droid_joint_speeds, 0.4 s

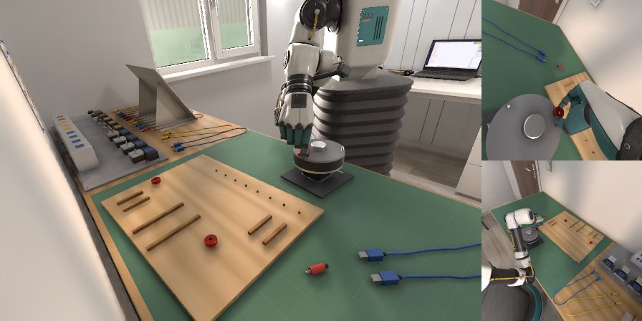R joints 12 16 128 6 -102 20, 438 -300 105, 1 1 -100, 97 -25 1, 9, tips 15 29 124, 15 63 125, 7 44 65, -10 41 58, -22 41 52. Torso joints 353. Base. Camera 975 -434 387, -88 -3 -48, 1 100 -9

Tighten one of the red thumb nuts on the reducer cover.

[0.26, -0.65, -0.46, -1.46, -0.13, 0.70, 1.00, 0.001, 0.001, -0.002, 0.000, 0.000, 0.000, 0.000, 0.001, -0.003, 0.000, 0.002, -0.003, 0.000, 0.000, 0.000, 0.000, 0.000, 0.000, 0.000]
